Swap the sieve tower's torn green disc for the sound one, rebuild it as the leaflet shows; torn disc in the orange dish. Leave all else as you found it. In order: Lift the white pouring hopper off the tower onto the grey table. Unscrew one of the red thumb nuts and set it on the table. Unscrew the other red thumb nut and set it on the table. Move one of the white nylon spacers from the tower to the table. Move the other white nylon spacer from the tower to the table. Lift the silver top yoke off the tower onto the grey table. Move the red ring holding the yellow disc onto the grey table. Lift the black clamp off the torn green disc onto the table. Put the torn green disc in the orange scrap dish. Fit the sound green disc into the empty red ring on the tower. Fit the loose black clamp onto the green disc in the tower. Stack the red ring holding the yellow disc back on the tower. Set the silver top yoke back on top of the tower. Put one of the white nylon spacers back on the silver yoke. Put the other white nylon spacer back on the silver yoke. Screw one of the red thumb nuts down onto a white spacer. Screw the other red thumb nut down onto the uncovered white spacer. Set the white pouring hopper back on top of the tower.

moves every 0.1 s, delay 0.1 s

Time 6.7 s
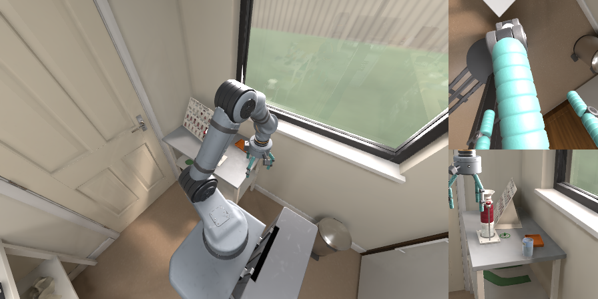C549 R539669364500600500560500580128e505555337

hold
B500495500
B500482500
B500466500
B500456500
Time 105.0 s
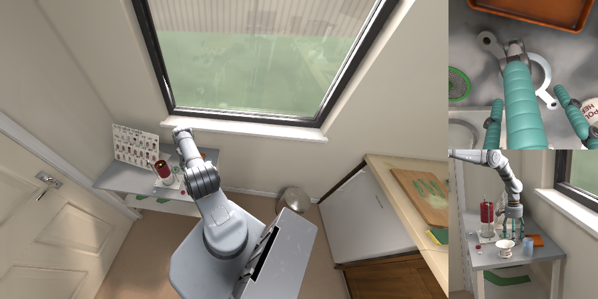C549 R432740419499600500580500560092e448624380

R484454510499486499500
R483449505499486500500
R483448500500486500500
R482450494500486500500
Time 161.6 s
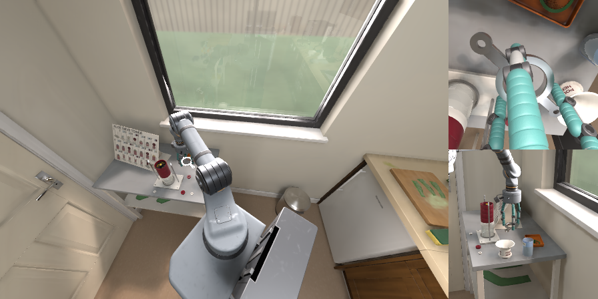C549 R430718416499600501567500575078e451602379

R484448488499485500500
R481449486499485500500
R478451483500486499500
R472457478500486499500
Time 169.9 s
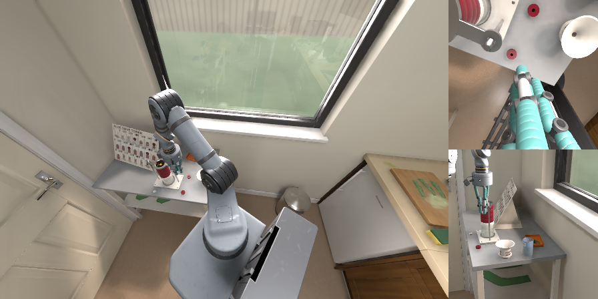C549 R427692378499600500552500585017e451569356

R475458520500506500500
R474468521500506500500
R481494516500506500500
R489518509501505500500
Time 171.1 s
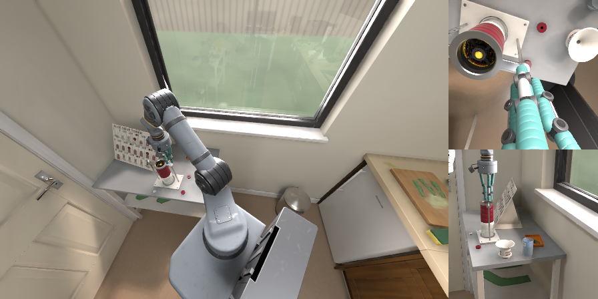C549 R415685389500600500563500578017e446572358

R500514500
R500511500
R500507500
hold
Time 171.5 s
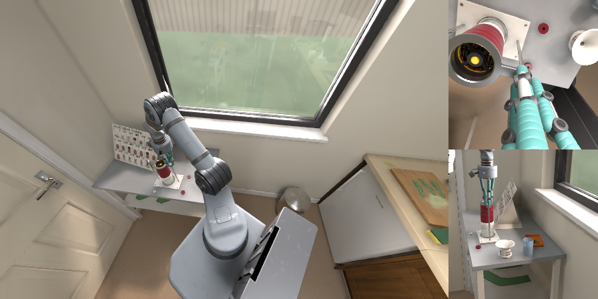C549 R415690389500600500563500578017e445574359

R500501500
hold
hold
R500500500500500500510
R500500500500500500505
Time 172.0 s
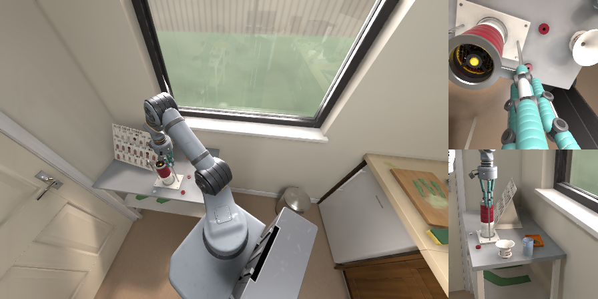C549 R415690388500600500563500578017e445574359

hold
hold
R500496500500500500506
R500489500
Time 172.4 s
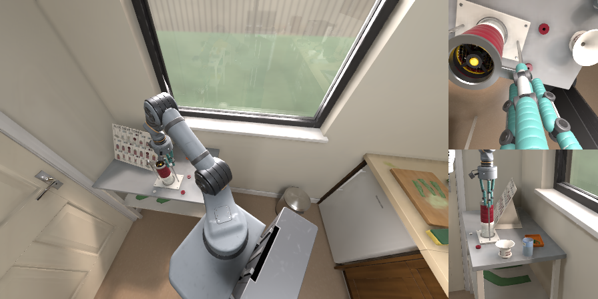C549 R415690388500600500563500578022e445574359

R498482494500498500508
R494477484499496500500
R487480474500494500500
R480492465500492499500
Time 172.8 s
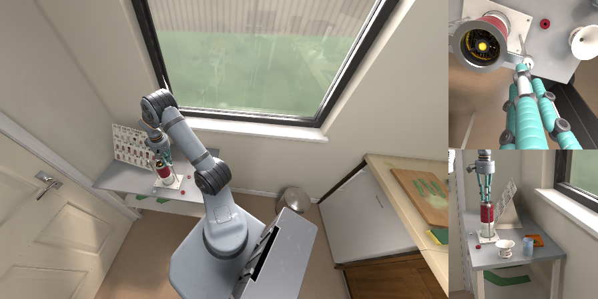C549 R413682384499600500560500580022e446570355

R475510465500490499500
R475529473500490500500
R477542482499491500500e473530500
R478546488499491500500
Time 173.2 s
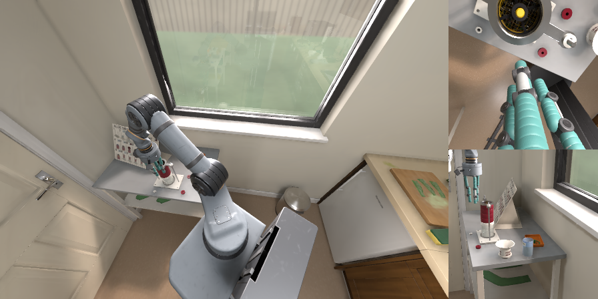C549 R402692370501600500546500589030e435574349

R479547493500491501500
R478548495500491501500
R477548497500491501500
R476547500501491501500
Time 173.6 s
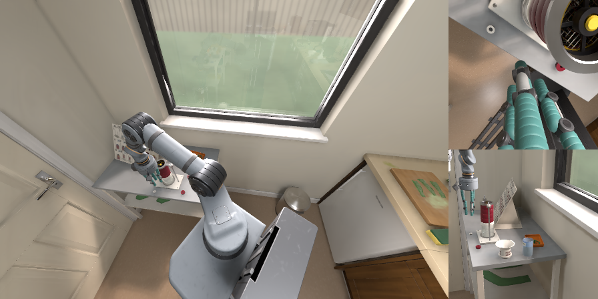C549 R392713368501600499533500594030e422592349

R475546503501491501500
R473545505500491501500
R473540507500491501500
R475530508501493502500
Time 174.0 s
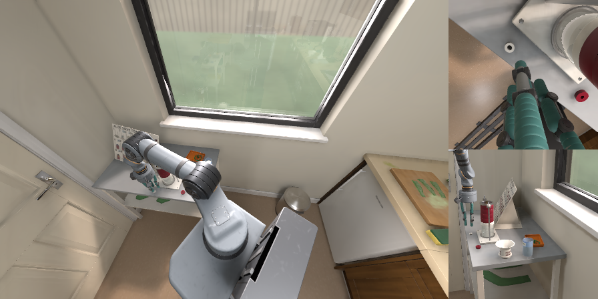C549 R382730369501600499522501598030e415609349

R482518507501496502500
R492508504501498501500
hold
hold
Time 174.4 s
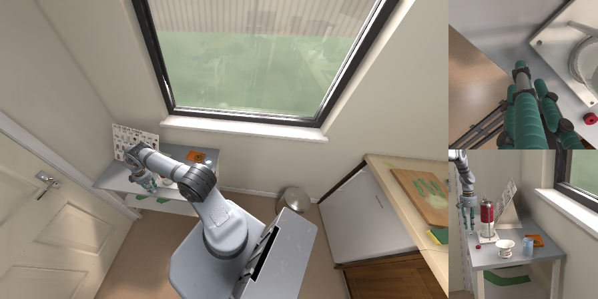C549 R376737370501600500516500599030e412623348

hold
hold
R499511500
R499521500
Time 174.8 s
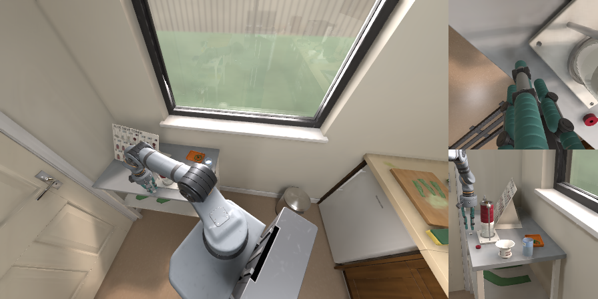C549 R376737371500600500516500599030e412622348

R500521500
R500515501500500501483
R500509501
R500505501
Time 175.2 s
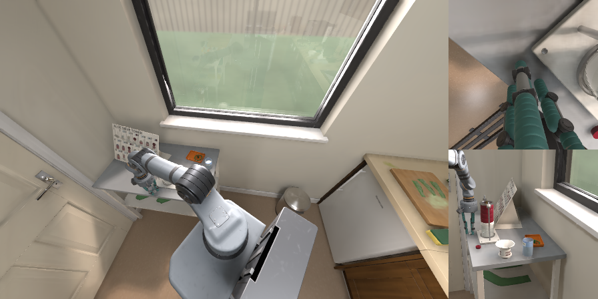C549 R376745371500600500516500599029e413631347

R499502500
hold
R500501500
hold
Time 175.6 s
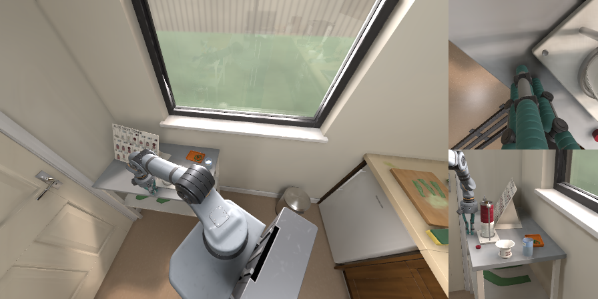C549 R376746371500600500516500599017e413632347

R500501500500500500494
hold
hold
R500493500
R500484500
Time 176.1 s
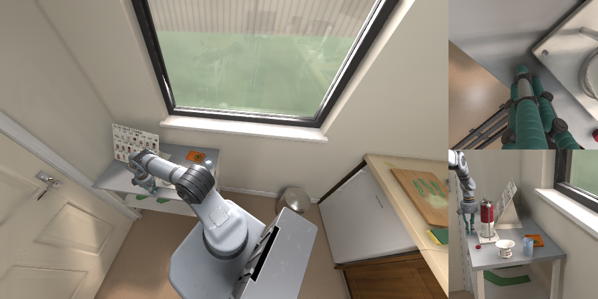C549 R376746371500600500516500599016e412631347

R501473501500497499500
R501465502500494499500
R501457504499492500500
R501452507499491500500
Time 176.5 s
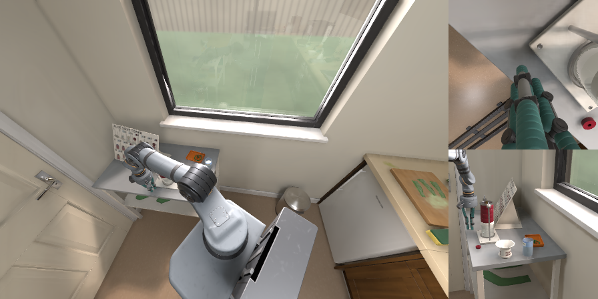C549 R376735371500600501511499599016e412621348

R502449510499491499500
R501448511500491499500
R501449512500491499500
R501450513500490499500
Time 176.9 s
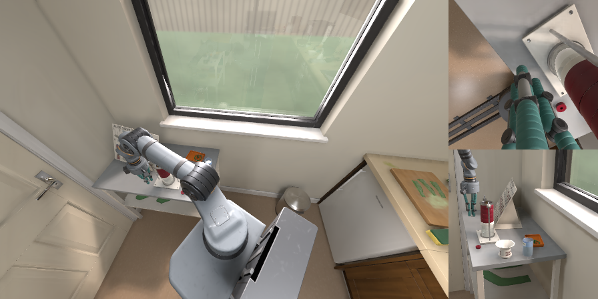C549 R376713375499600500498500600016e416603350

R502450516500490499500
R502450517499491499500
R502451519499491499500
R501453521500490500500
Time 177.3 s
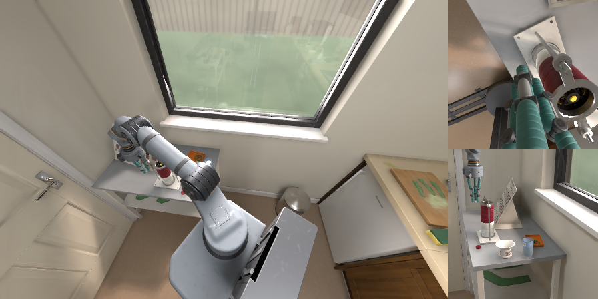C549 R377689383500600500482500598016e421589352

R501461525500490500500
R502473528500491500500
R502499521500492500500
R500520511500494499500
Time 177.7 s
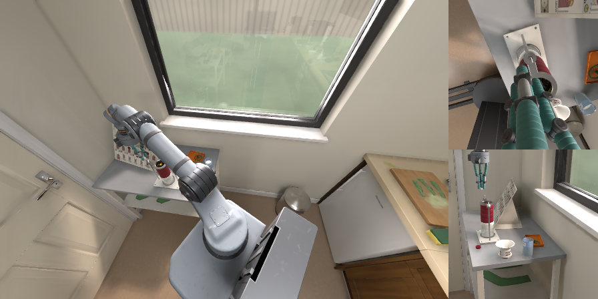C549 R378674392499600500470500595016e422590355

R499524503
R499517500501499500500
R500508500
hold
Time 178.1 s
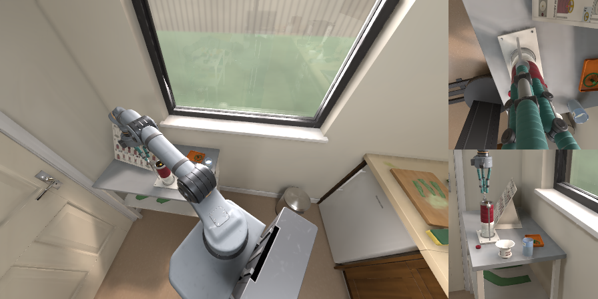C549 R379682395501600500464500593016e422596357

hold
hold
hold
hold
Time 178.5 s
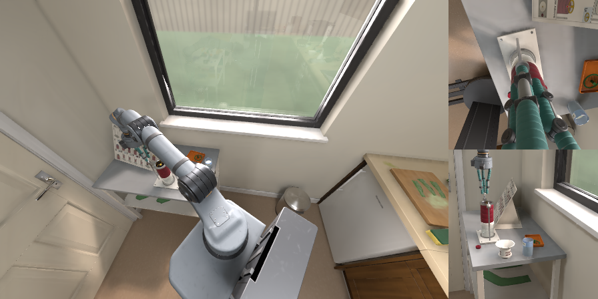C549 R379683395500600500464500593016e421596357

R500505500
R500511501
R500515501
R500514500
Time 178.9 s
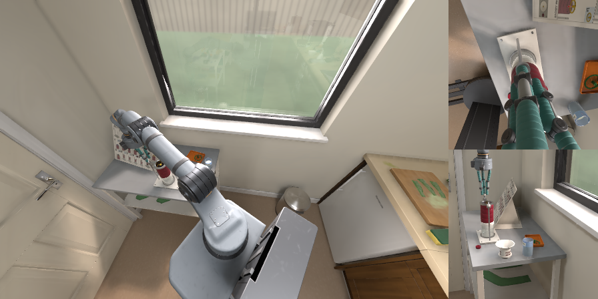C549 R378685395500600500464500593016e421597357

R500511500
R500506500
R500503500
R500501500
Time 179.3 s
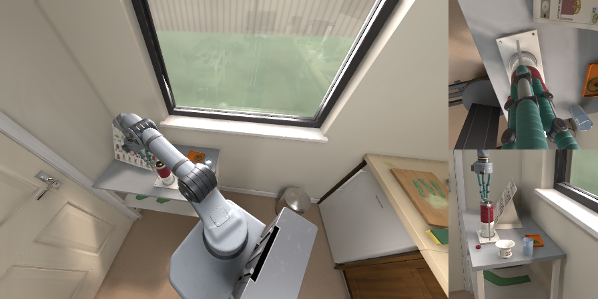C549 R379690395500600500464500593016e421600357

hold
hold
R500500500500500500510
R500500500500500500507
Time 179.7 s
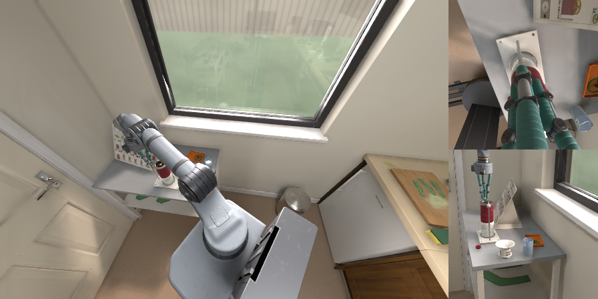C549 R378690395500600500464500593017e421600357

hold
hold
R500496500
R500490500
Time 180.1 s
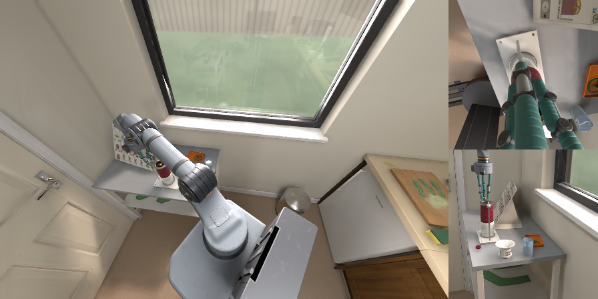C549 R379690395500600500464500593024e421599357

R503483495500499500518
R508477485500496500500
R515476475500494500500e518460489
R524479466500493500500e524456485
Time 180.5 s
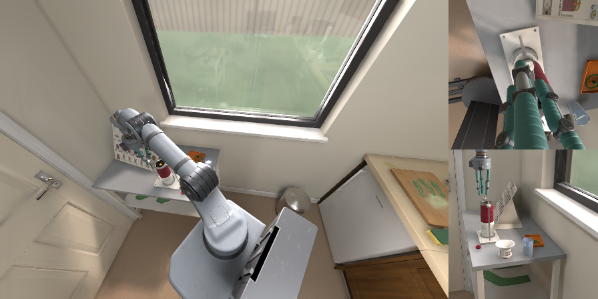C549 R381682391500600500460500592035e423592355

R531491464499492500500
R534507464499492499500
R534522468499492499500
R533532474499492499500
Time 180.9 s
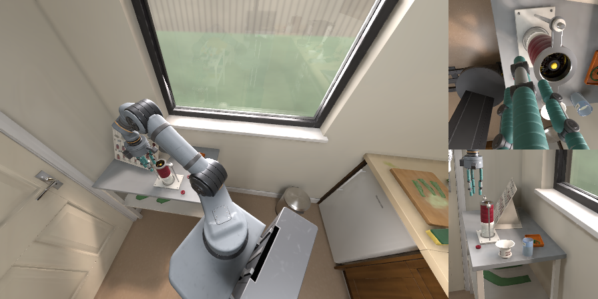C549 R395682374499600501448499586042e435573348

R532537480499492499500
R531540483499492499500
R529542487499492500500
R526543490500492500500
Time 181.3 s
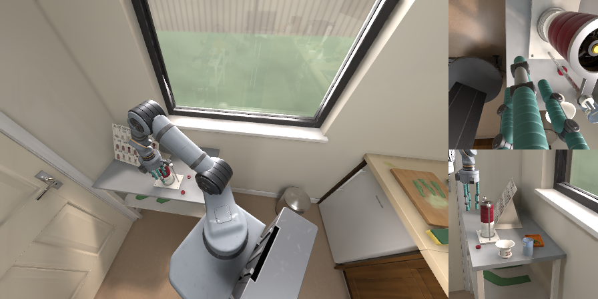C549 R408700366500600500438500579042e436577349

R526545493500492500500
R525546496500492500500
R524546501500492500500
R523546505500492500500
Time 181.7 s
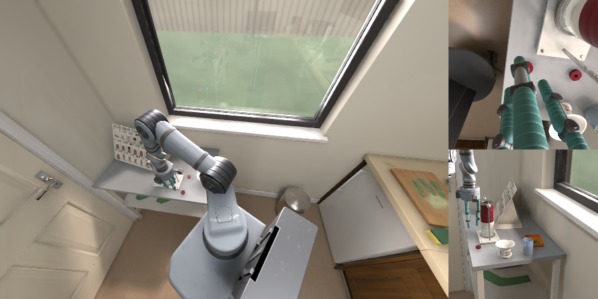C549 R419720364500600500429500570042e434590354

R520541509500492500500
R514532512500494500500
R509521509500496500500
R504509504
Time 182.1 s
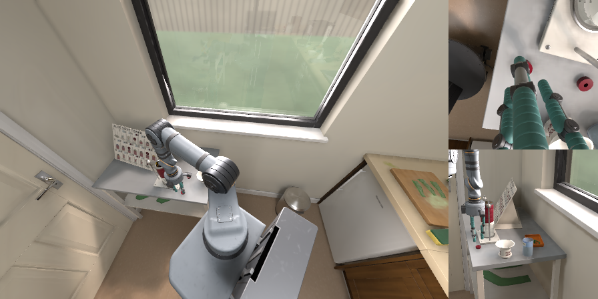C549 R426734367500600499423501564042e435601359

hold
hold
hold
hold
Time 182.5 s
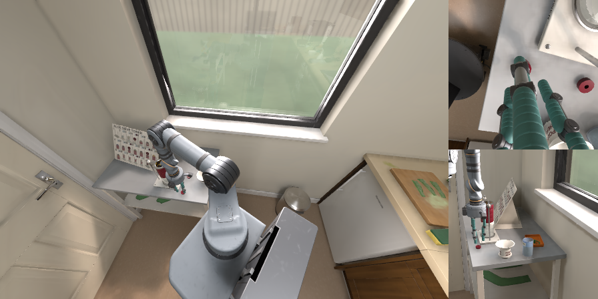C549 R426735368500600500422500563042e436604360

R500512500
R500524500
R499523500
R499516500500500501480
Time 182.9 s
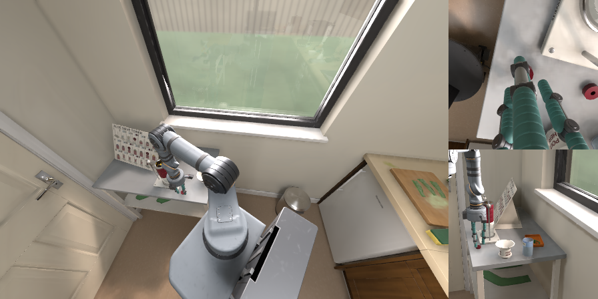C549 R426742368500600500423501563042e435609361

R500510500
R501506500500500500500
hold
hold
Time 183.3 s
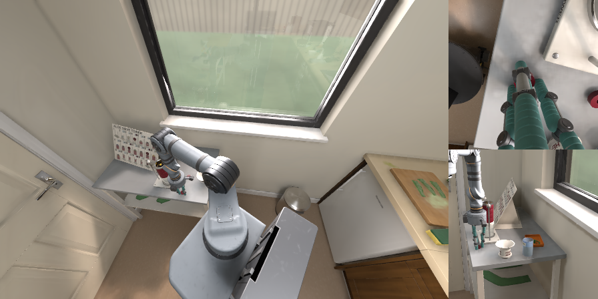C549 R426745368500600500422500563029e435614361

hold
R500493500e507494496
R499485500500500500490
R494475499500498500500
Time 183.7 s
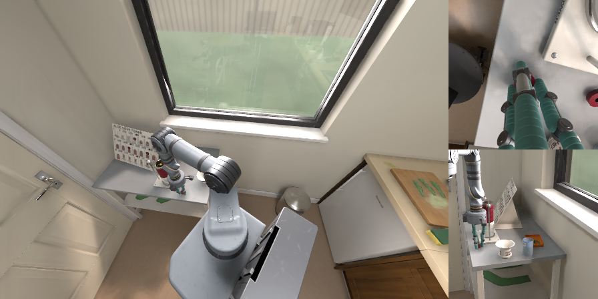C549 R426743368500600500422500563028e436612360

R488467497500495500500
R482459497500493500500
R479454498500492499500
R478451499500491499500
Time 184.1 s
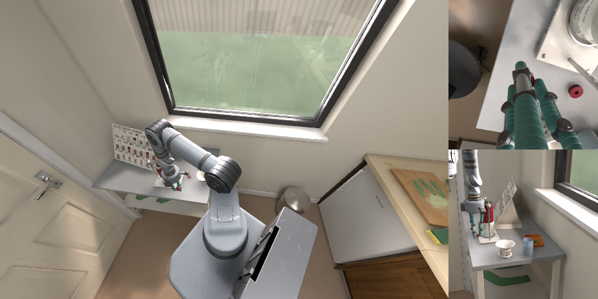C549 R420728367499600500418499557028e436600357

R478452500499491500500
R476452501499491500500
R475452502500491500500
R474454504500492499500
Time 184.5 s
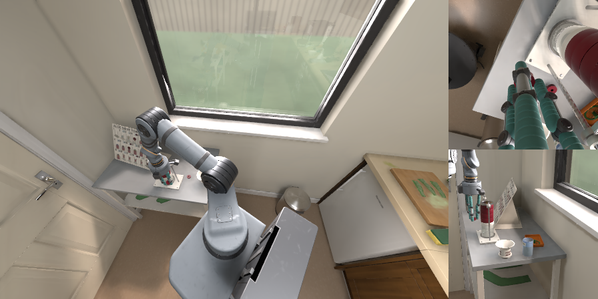C549 R409704368499600500410499544028e437581350

R472455506500492499500
R471456510500491500500
R469458514500491500500
R467464521500491500500
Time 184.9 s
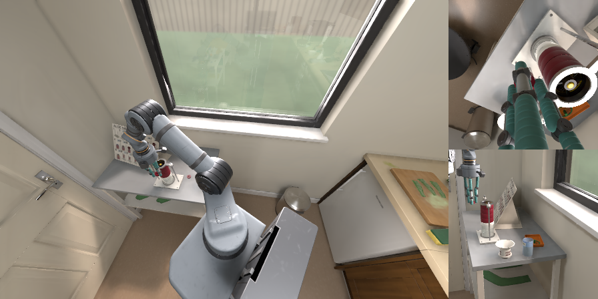C549 R398686371500600500406500534028e437575348

R465473528500492500500
R465485537500492500500
R468496542500491500500
R476505539501492501500
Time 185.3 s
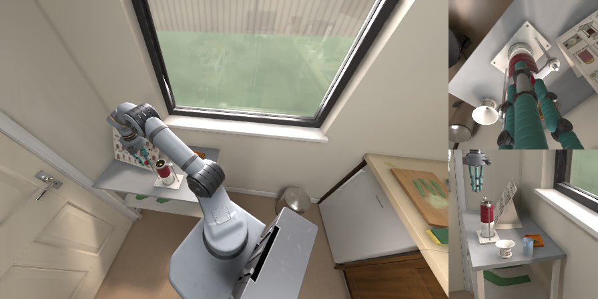C549 R384676385501600499402501521028e429580351

R484510530501495501500
R492512517501497501500
R497513506
R499508502
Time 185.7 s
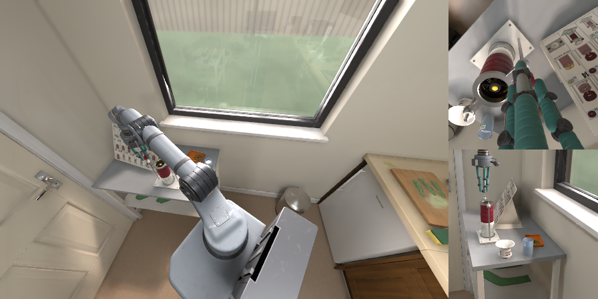C549 R379680395500600499401500514027e422596357

hold
hold
hold
R500502499500489500500
R500504499500479500500
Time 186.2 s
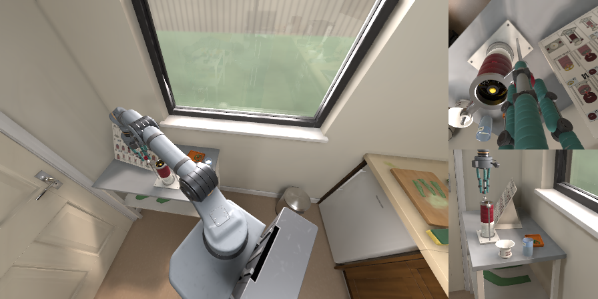C549 R378682395500600500401500514027e422597357

R500507500500484500500
R500508501
R500508500
R500507500
